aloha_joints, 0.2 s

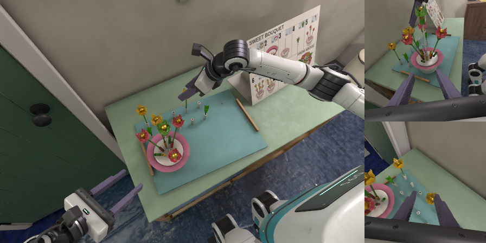R joints 74 3 -62 73 -126 79 26, 605 95 197, 41 35 -84, 58 -81 -6, 50. L joints 30 100 -56 95 -18 58 -101, 404 396 167, 37 -74 -56, -90 -44 0, 60. Torso joints 354. Camera 224 293 765, 43 -20 -88, -46 -89 -2
[0.532, 1.754, -0.975, 1.661, -0.320, 1.017, -1.767, 0.47, 1.286, 0.048, -1.080, 1.280, -2.204, 1.387, 0.458, 0.39, 0.354]

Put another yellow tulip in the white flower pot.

[0.533, 1.755, -0.974, 1.662, -0.320, 1.018, -1.765, 0.47, 1.276, 0.063, -1.096, 1.337, -2.279, 1.458, 0.566, 0.39, 0.353]
